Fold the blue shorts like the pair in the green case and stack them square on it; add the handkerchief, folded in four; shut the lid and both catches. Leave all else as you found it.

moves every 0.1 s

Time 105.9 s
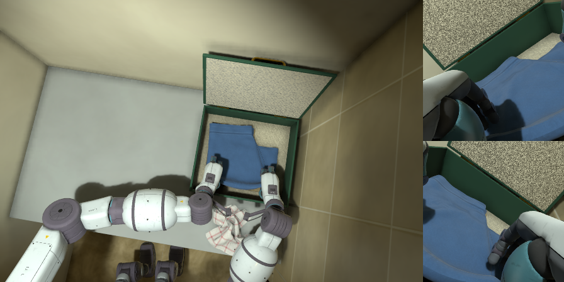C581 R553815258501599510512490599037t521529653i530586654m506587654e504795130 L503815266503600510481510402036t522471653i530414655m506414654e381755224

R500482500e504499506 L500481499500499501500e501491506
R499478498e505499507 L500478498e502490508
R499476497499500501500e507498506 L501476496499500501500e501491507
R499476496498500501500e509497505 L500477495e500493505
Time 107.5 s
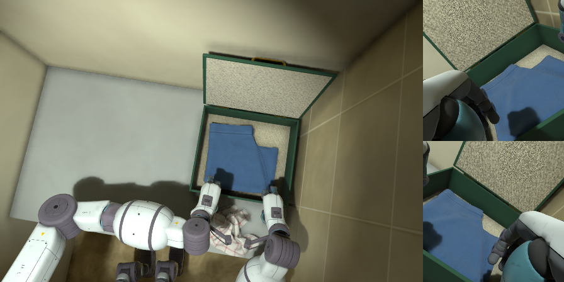C581 R549787236500600502512498599037t521529653i530586654m506587654e511792121 L500787243500600502481502402036t522471653i530414655m506414654e380751228

R497498481 L498498481498500500500e501504496
R498500486 L498500486
R499500493499500500500 L499499493499500501500
L500501498
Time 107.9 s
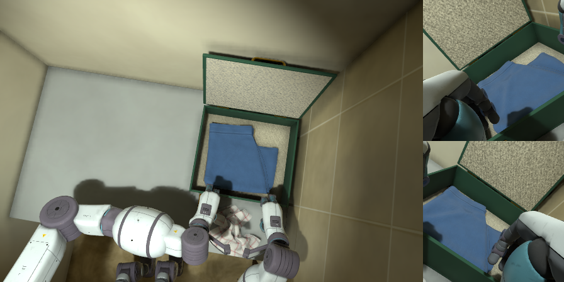C581 R548787229500600500512500599037t521529653i530586654m506587654e509791116 L499787236500600501481501402036t522471653i530414655m506414654e381752226

hold
hold
R500501493 L499501493
R499501485 L498502485
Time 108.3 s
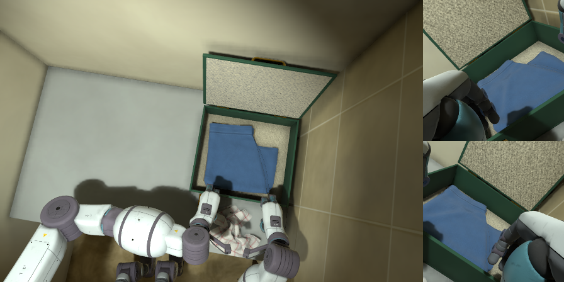C581 R549787228500600500512500599037t521529653i530586654m506587654e509791115 L499787236500600500482500402036t522471653i530414655m506414654e381752226

R499502475500499500500e489500479 L498504476500501500500
R499504469 L497505470500502500500
R500507467500498500500e490494463 L497508467e501509493
R500508468e501485453 L497510468500501500500e501508492
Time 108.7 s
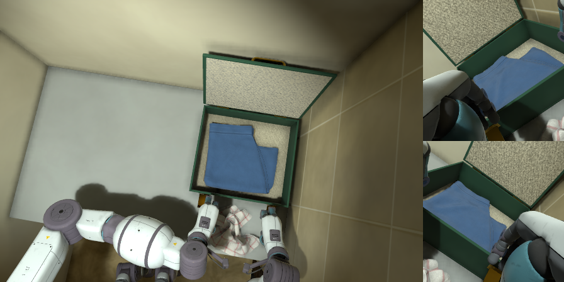C581 R548788216500600500510500600037t521529653i530586654m506587654e505790104 L498789224500600500480500402036t522471653i530414655m506414654e381756223

R500510468500499500500e504480449 L498512468500502500500e502510490
R500512469500499500500e505477448 L498514469e501520482
R500515471500499500500e498481456 L498517471499501500500e500532469
R501517474500499500500e497480459 L499521472499501500500e498539460
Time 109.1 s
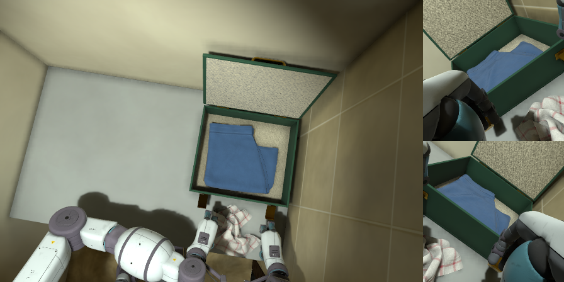C581 R549794203500600500508500600037t521529653i530586654m506587654e506781083 L497795211500600500478500402036t522471653i530414655m506414654e382765215

R500520477e499478461 L499523475500501500500e497538456
R501522480500499500500e503475463 L499524478e496535455
R501520485e506477470 L500521483501501500500e496527462
R501515490500499500500e504485481 L500517488e497516477
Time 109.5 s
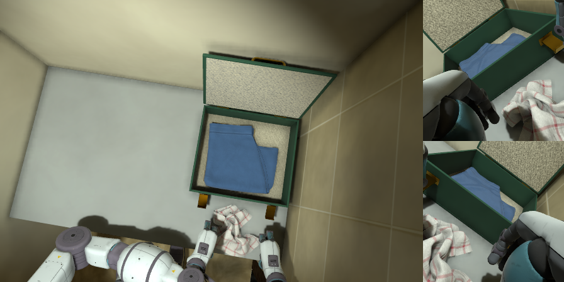C581 R549802195500600500507500600037t521529653i530586654m506587654e507772067 L497804202500600500477500403036t522471653i530414655m506414654e380779197

R500508496 L500510495e498506491
R500503500
hold
hold
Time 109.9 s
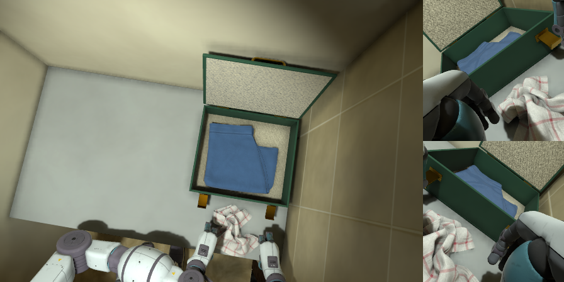C581 R549804194500600500507500600037t521529653i530586654m506587654e507770066 L497807200500600500476500403036t522471653i530414655m506414654e380781195

hold
hold
L500499500
R500500500 L500499499
